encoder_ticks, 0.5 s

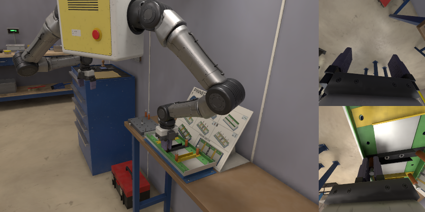R joints -8 54 -65 120 14 -67 10, 125 -255 62, 0 0 -100, 87 -50 0, 12. L joints -27 45 7 126 43 -94 20, 265 411 211, 0 0 -100, 0 -100 0, 94. Torso joints 632. Base. Camera -724 -710 625, 81 48 -35, 52 -85 3
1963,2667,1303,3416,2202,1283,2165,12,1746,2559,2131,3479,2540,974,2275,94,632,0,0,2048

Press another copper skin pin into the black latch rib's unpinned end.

1963,2668,1303,3419,2202,1281,2165,26,1746,2558,2131,3478,2539,975,2274,94,633,0,0,2048
